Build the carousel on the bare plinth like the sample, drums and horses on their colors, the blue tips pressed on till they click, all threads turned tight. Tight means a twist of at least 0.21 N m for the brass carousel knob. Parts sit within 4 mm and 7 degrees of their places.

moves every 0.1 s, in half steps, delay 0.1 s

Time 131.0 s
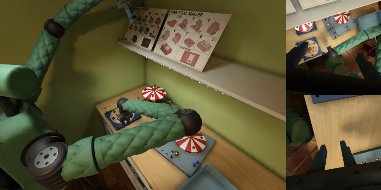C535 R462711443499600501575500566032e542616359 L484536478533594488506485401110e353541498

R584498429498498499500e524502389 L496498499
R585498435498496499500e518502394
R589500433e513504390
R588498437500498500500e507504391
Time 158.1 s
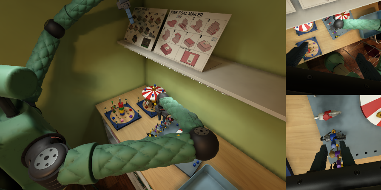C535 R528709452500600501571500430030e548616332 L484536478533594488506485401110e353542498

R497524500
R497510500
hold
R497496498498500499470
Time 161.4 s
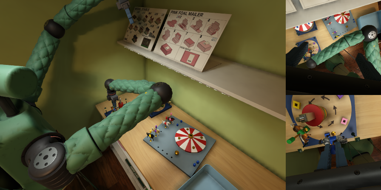C535 R429697489501600500560500420011e517606402 L483536479533594488506485401110e353541497

R471532508e482532526
R496526499502502501500e494528511
Re500516503
R501498496500500500500
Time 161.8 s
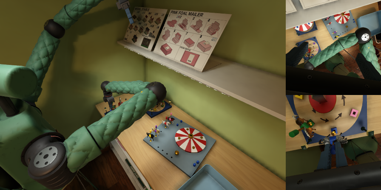C535 R423703491500600500559500419011e511610410 L483536479533594488506485401110e353541497

hold
hold
hold
R502498497
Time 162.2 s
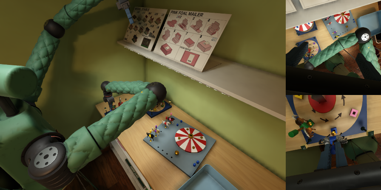C535 R422703491500600500559500419011e511611410 L483536479533593488506485401110e353541498

R504498495
hold
R501496496
hold
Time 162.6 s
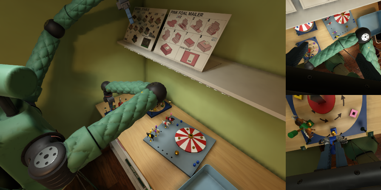C535 R423703491500600500559500419011e511611409 L483536479533594488506485401110e353541497

hold
R500498497
R501500496
R502502494
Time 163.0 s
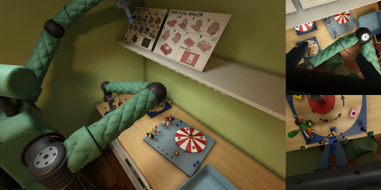C535 R423704491500600500559500419011e511611409 L483536479533594488506485401110e353541498

R501504496
R500506497
R500506497
R500496497
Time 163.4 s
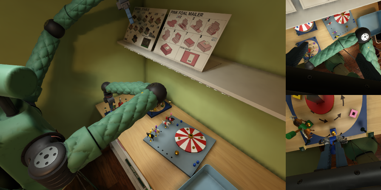C535 R423705491500600500559500419011e511611409 L483536479533594488506485401110e353541498

hold
hold
hold
hold
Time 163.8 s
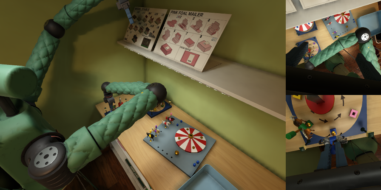C535 R423705491500600500559500419011e511611409 L483536479533594488506485401110e353541498

hold
hold
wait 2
R501500498
R501506498
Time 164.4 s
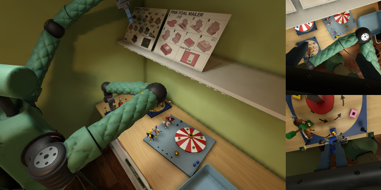C535 R423705491500600500559500419011e511612409 L483536479533594488506485401110e353541498

R500508497
R498508496
R500506497
R500506497
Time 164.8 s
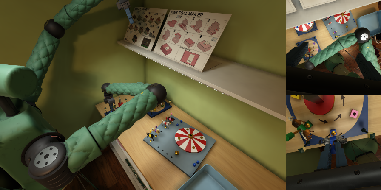C535 R423707491501600500559500419011e511613410 L483536479533594488506485401110e353541498

R500504497
hold
hold
R500498497
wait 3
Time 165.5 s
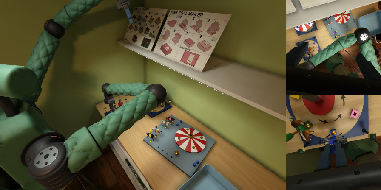C535 R423708491500600500559500419011e511613410 L483536479533594488506485401110e353541498

R500496497
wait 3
R501498496500500500519
hold
R500496497
hold
R500494497
